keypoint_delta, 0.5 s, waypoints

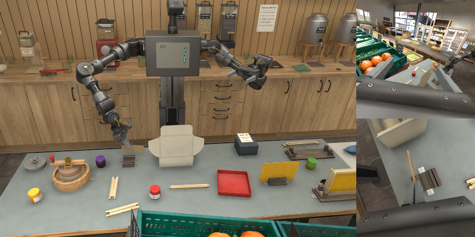R -283 954 1271, 40 92 -3, -7 0 -100, 2. L 323 531 1312, -71 7 -70, -70 4 71, 110. Base. Camera 1910, 1 51 86, 100 -1 0

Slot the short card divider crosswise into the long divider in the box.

R626451553489499437471499453 L500500500
